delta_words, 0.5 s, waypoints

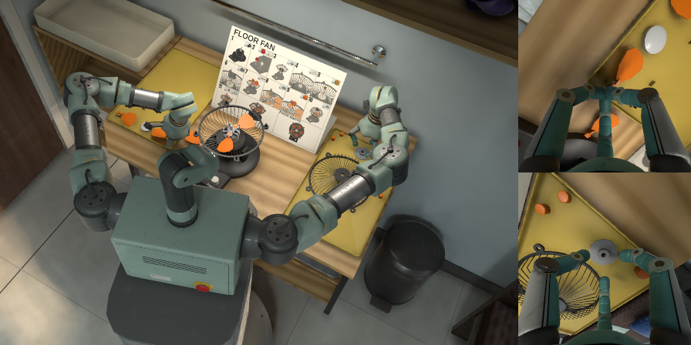R 427 1337 985, 0 100 0, 94 0 -34, 50, tips 0 -33 147, 29 16 146, -28 16 147. L -229 1354 1002, -24 96 17, -67 -29 68, 0, tips 0 9 140, 6 -3 139, -5 -1 137. Base. Camera 2167, 4 84 54, 100 -5 0

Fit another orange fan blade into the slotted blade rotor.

R right 0 cw 1 open 1t500499500i501501500m499500500 L up 11 tipaway 1 open 9t500502507i505496507m494495509 B500500500
